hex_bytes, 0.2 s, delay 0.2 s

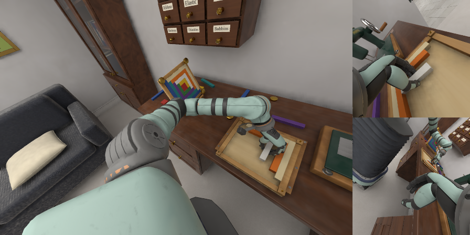R 413 444 -282, -1 100 0, -46 0 89, 26, tips 13 20 104, 20 59 105, 6 59 105. L 261 498 218, -1 100 -1, -74 0 68, 15, tips 13 -24 104, 20 -52 105, 5 -52 105. Base. Head 63 41. Camera 521, -16 72 67, 98 21 0

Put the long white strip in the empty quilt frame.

800800800800800800AEB800800800800800800800800800800800800800800800BBC80081C8028027D88008037DF801800800800800800
